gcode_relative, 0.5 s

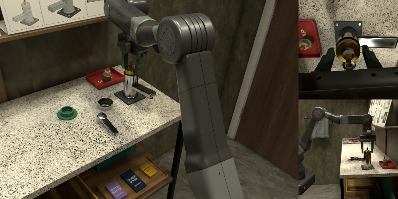R 675 -24 943, 1 0 -100, -94 -33 -1, 59. Base. Camera -210 382 1471, 72 -40 -56, -44 -90 8

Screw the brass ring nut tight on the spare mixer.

G91 G1 X0.0 Y0.1 Z0.1 A-0.3 B0.3 C62.9 S59.3
